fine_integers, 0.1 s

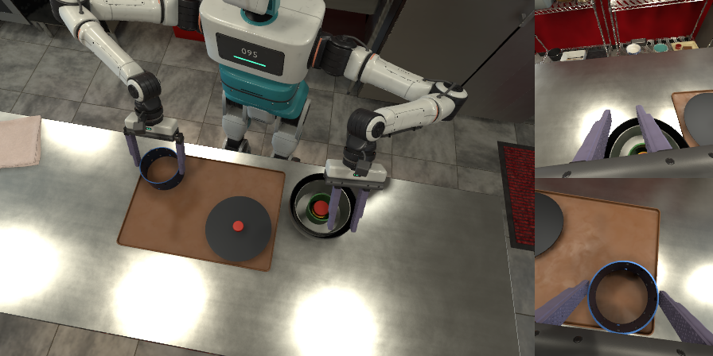R 495 -163 1033, 42 8 -91, 18 -98 0, 128. L 515 388 1147, 64 17 -75, 25 -97 0, 46. Camera 744 246 1883, -36 -10 -93, -34 94 3
49527,-16335,103309,-30171,-2654,-6685,12751,51512,38815,114729,-28305,-3643,-10777,4595

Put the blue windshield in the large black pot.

49525,-16335,103398,-30170,-2659,-6691,10951,51509,38817,114726,-28301,-3641,-10781,4595
